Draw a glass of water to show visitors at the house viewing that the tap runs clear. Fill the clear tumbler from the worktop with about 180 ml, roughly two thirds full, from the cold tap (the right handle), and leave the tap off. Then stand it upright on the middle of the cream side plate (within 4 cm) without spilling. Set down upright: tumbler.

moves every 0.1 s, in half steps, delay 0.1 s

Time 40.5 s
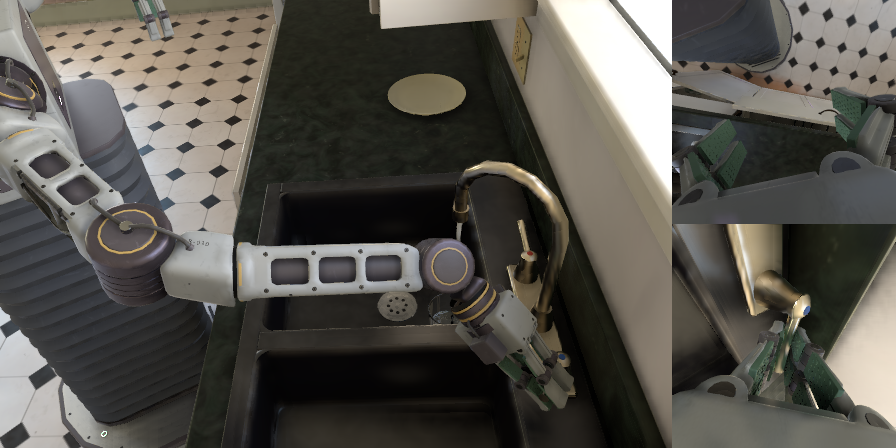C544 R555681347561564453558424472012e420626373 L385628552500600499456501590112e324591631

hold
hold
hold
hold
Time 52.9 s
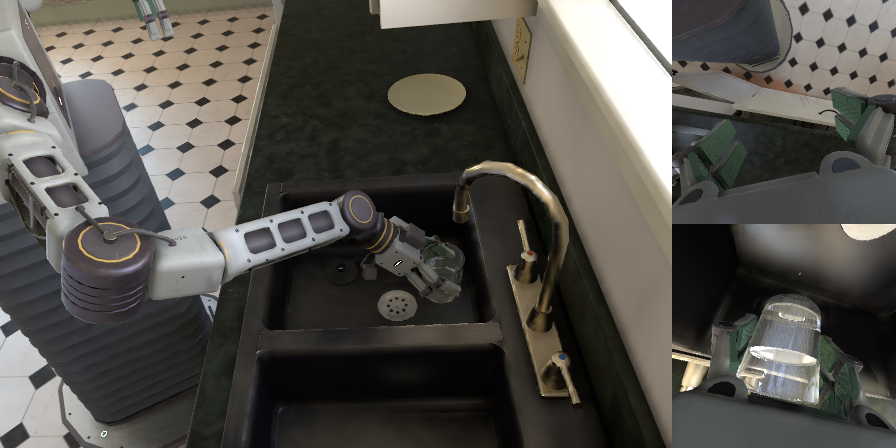C544 R530700421572569496505500600075e413624366 L385628552500600499456501590112e324591631

R470424572500490497500
R470428578501490499500
R472434585501488499500
R473444592500488497500
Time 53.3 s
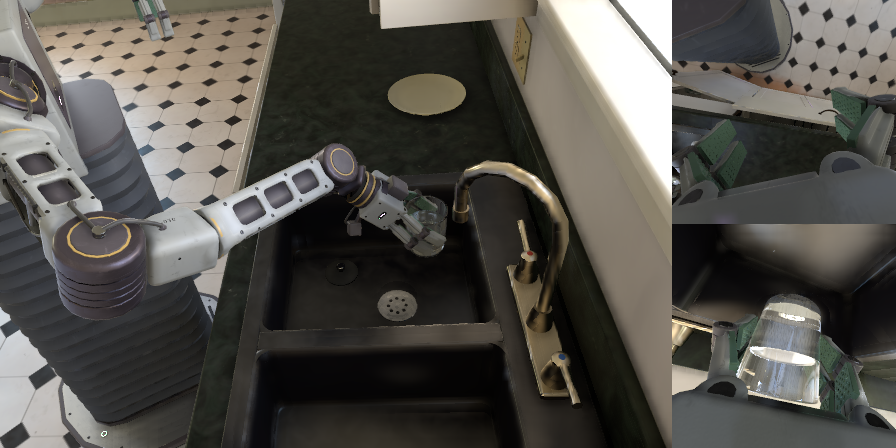C544 R524685437573568502497500600075e413622365 L385628552500600499456501590112e325591631

R475452596500490497500
R478464599501490499500
R479472603501488499500e538528549
R482484603500488497500e540526554
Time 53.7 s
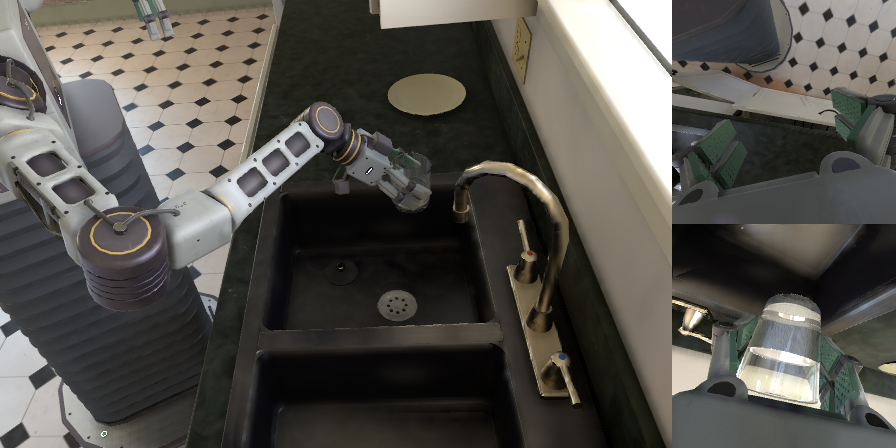C544 R519676458573568509489500599075e419626371 L385628552500600499456501590112e325591631

R485492603500490497500
R486496605501490499500
R485496606501490499500
R483496605501490499500
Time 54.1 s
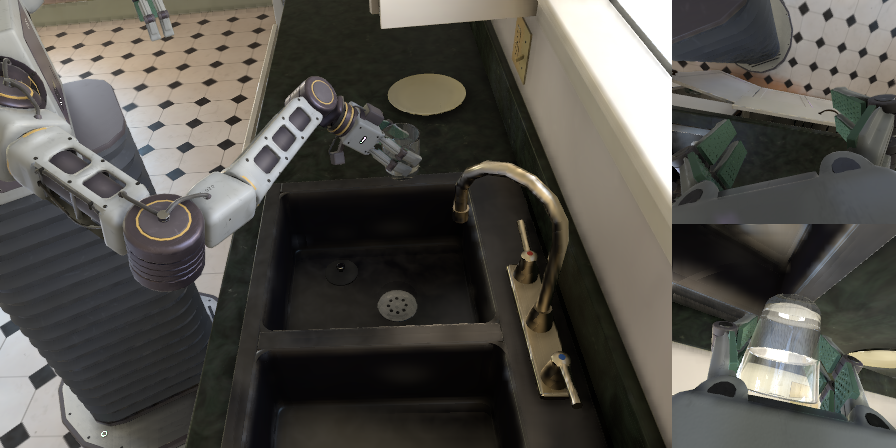C544 R517675481573567514481500598075e427632384 L385628552500600499456501590112e325591631

R483498602501490499500
R485498603501490499500
R488498603500490497500
R490498603500490497500
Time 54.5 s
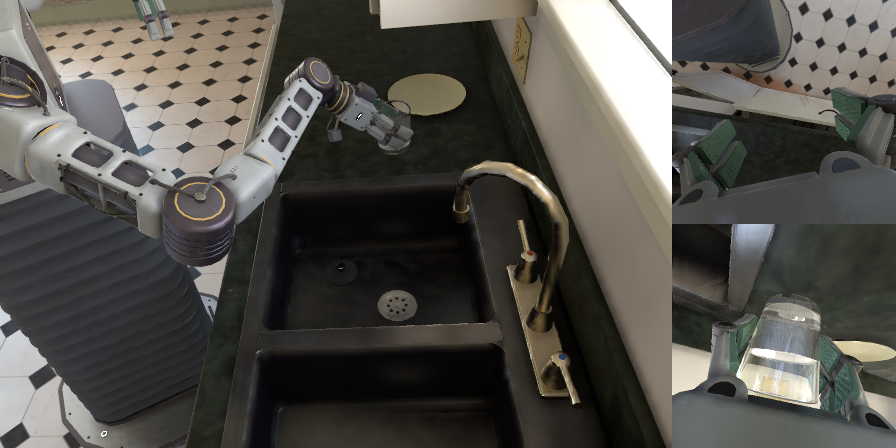C544 R515676505572567520473500596075e434638400 L385628552500600499456501590112e325591631

R497500605501488499500
R506500602501488499500
R514500599503490497500
R524502598503490497500
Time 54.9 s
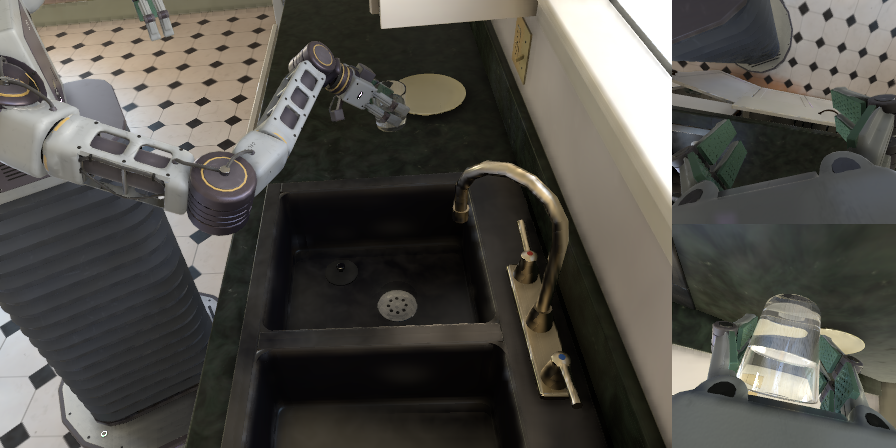C544 R515677528571566526466500594075e438641419 L385628552500600499456501590112e325591631

R534504593500488497500
R541502581500490497500
R544502569501492499500
R541504555500492500500
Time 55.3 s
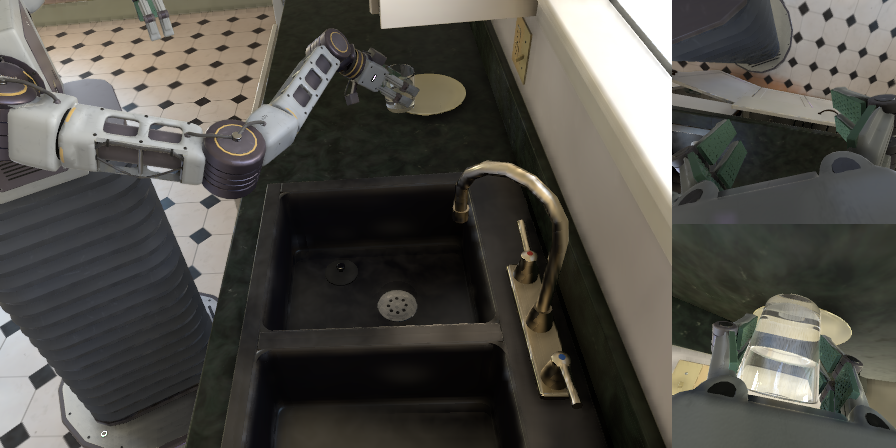C544 R524679549570565531459501591075e439640440 L385628552500600499456501590112e325591631

R538506541499494501500
R537508531500498503500
R531512523500498503500
R525514517499498504500
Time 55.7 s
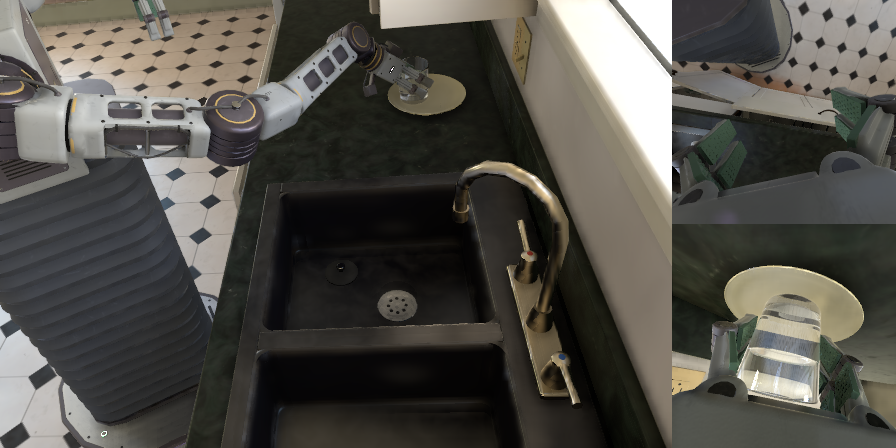C544 R534682561567566534455500589075e436635461 L385628552500600499456501590112e325591631

R518514510497500506500
R508512503
R500508494499502501500
R497504492
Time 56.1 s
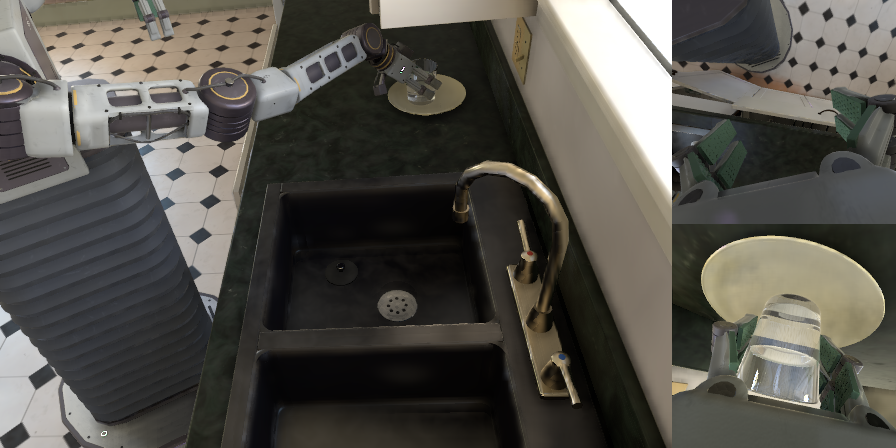C544 R538686565564569533454500589075e433632471 L385628552500600499456501590112e325591631

hold
hold
hold
R497504492500500500536
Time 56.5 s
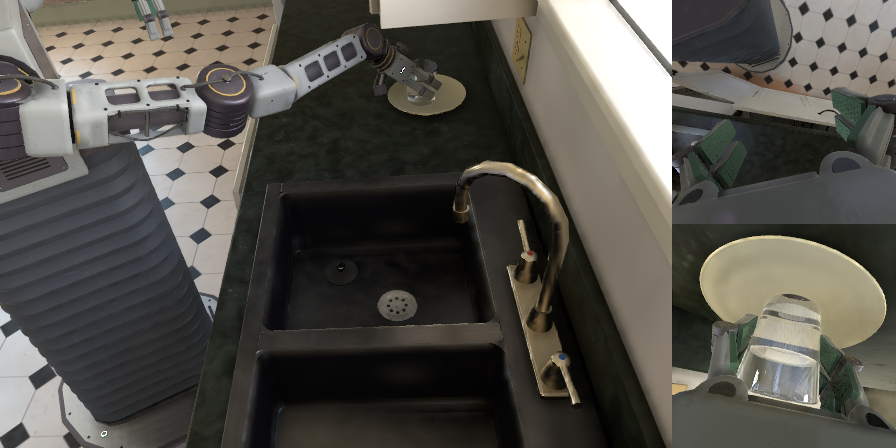C544 R538686564564569533455500589075e432632472 L384628552500600499456501590112e325591631

hold
hold
hold
hold
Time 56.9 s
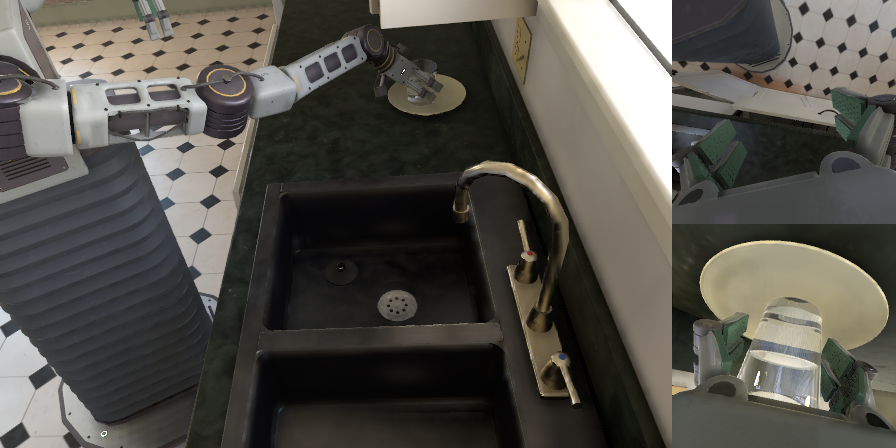C544 R538687564564569532455500589102e432632472 L385629552500600499456501590112e325591631

hold
R493496493
R486492489
R476486484
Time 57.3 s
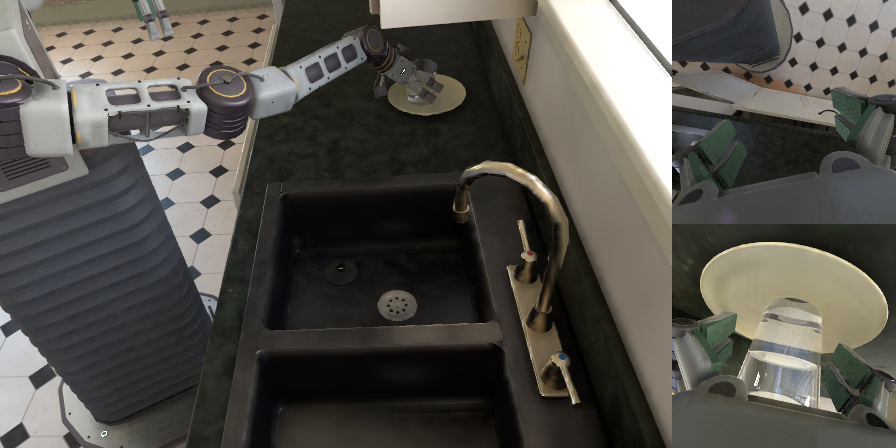C544 R537687564564569532455500589112e433633469 L384628552500600499456501590112e325591631

R467482479e514520452
R460478475
R456478473
R450472470
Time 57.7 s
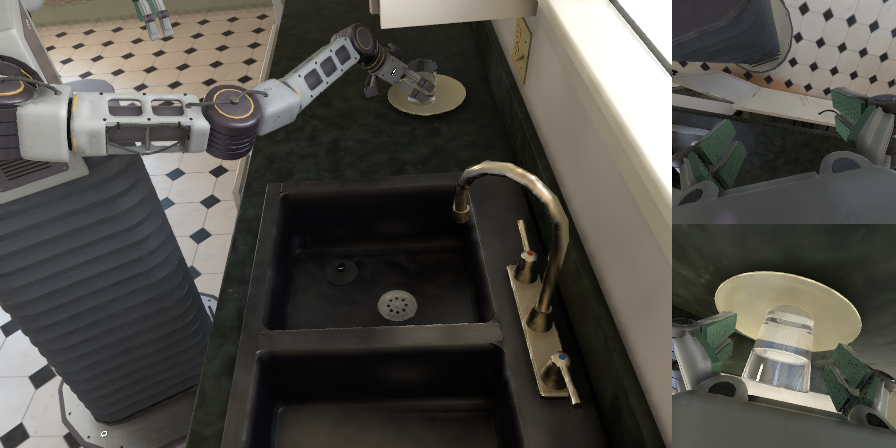C544 R531684560564569532455501589112e436637458 L385629552500600499456501590112e325592631

R442470468
R441468466
R441466466
R445468470
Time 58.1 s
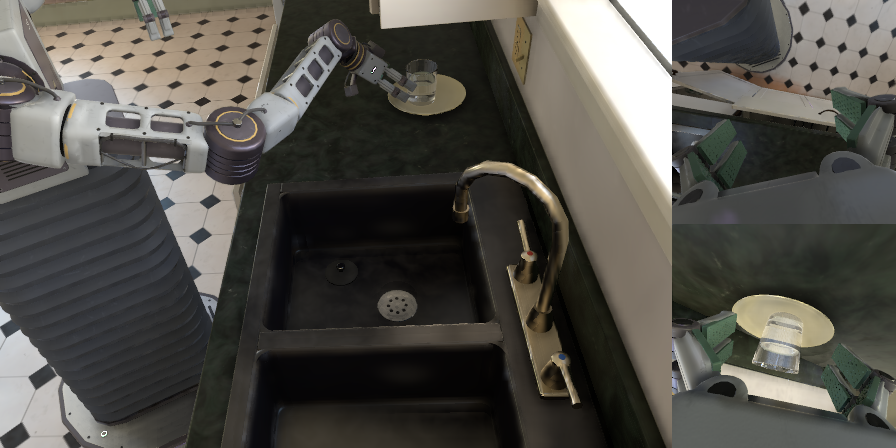C544 R519678554565569533455500589112e439638443 L385628552500600499456501590112e325592631

R459476479
R475484486
hold
hold
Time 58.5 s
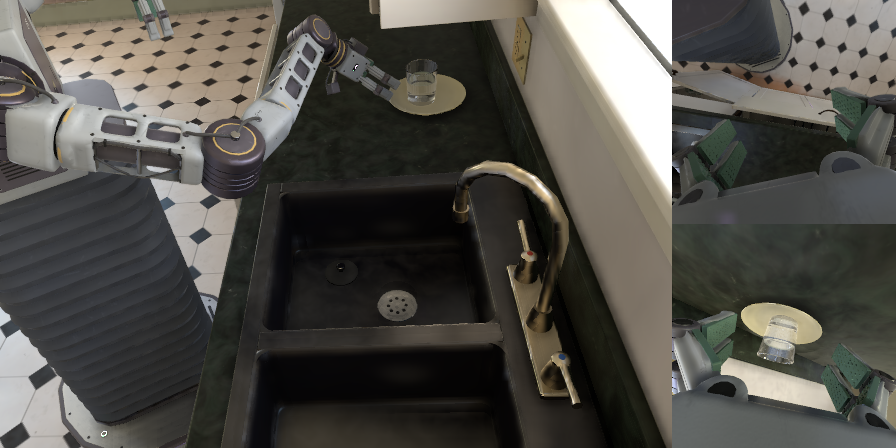C544 R510673549564569532454500589112e440638435 L385628552500600499456501590112e325592631

hold
hold
hold
R497496497
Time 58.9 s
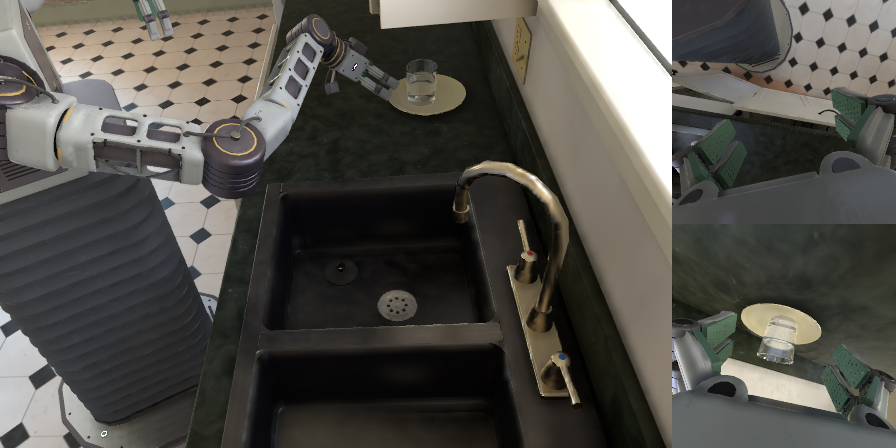C544 R510673549564570532455501589112e440638435 L385628552500600499456501590112e325592631

hold
hold
hold
hold
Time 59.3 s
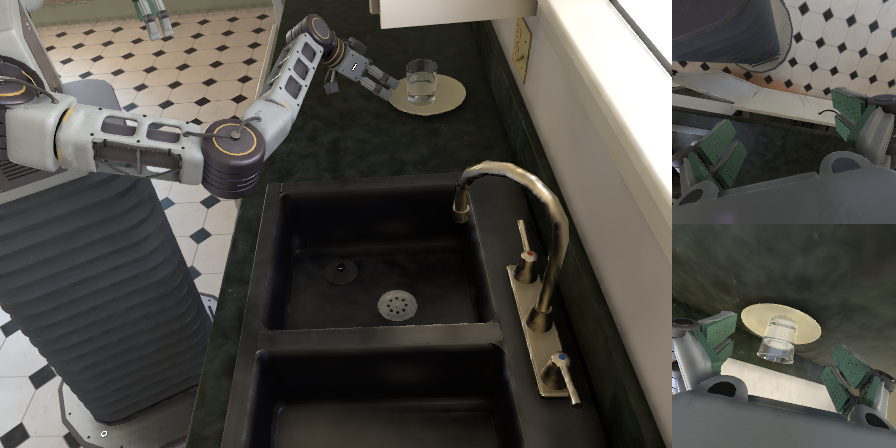C544 R510673549564570532454501589112e440638435 L385628552500600499456501590112e325592631

hold
hold
hold
hold
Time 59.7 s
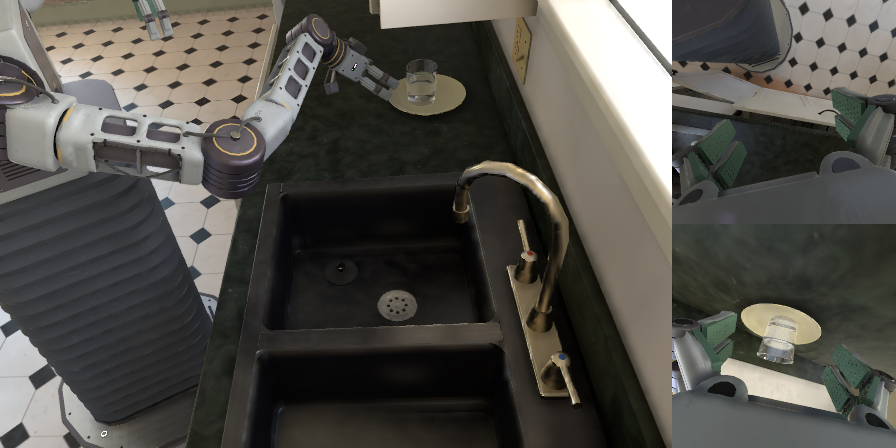C544 R510673549564570532454501589112e440638435 L385628552500600499456501590112e325592631

hold
hold
hold
hold
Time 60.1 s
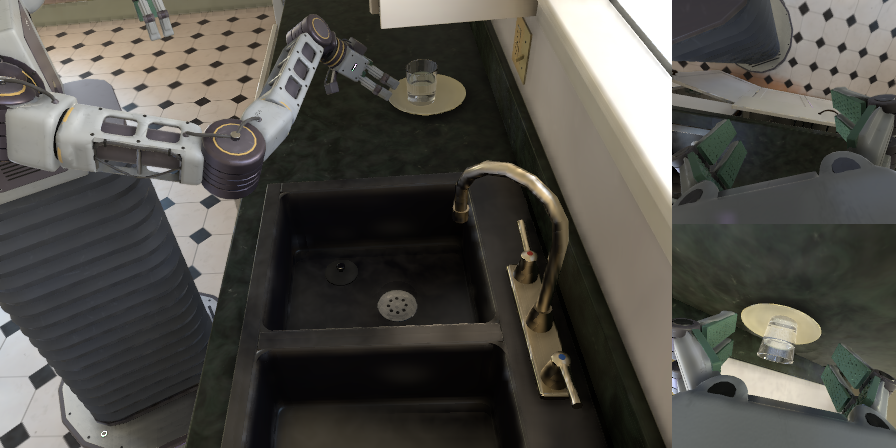C544 R510673549564570532454501589112e440638435 L385628552500600499456501590112e325592631

hold
hold
hold
hold
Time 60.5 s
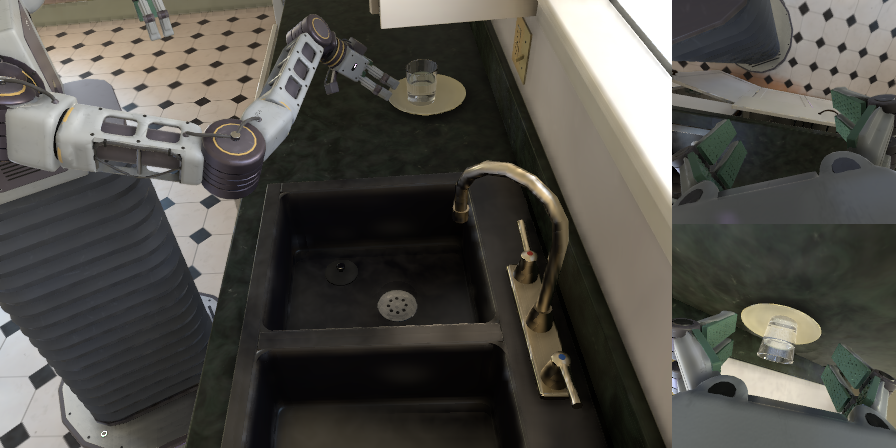C544 R510673549564570532454501589112e440638435 L385628552500600499456501590112e325592631

done
